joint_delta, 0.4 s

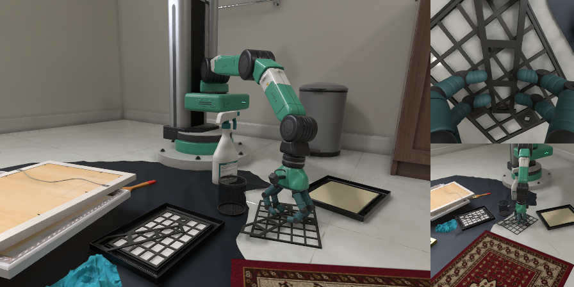R joints 36 84 48 -8 46 165, 567 -403 5, -3 -10 -99, -96 26 0, 37, tips 18 -26 131, 18 27 131, -18 24 130, -18 -24 130. Torso joints 139. Camera 772 -1086 367, -53 82 -22, 84 55 2

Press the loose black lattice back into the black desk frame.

R485489527442480558485t500501500i500499500m500499500r500501500
